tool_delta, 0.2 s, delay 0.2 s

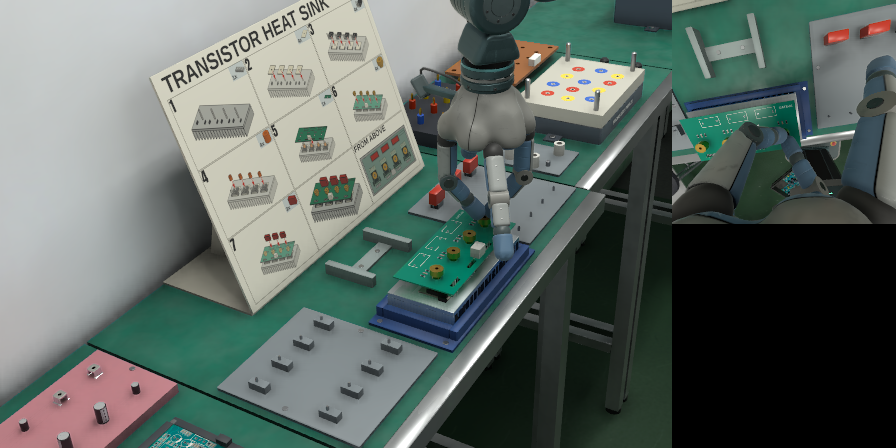R 144 576 982, 0 100 0, 100 0 3, 0, tips 0 -8 157, 123 0 139, 0 8 157, -123 0 139. Camera 659, -3 51 86, 100 6 0

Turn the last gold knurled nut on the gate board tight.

R500500500500500524500t500539464i489500508m500448438r511500509
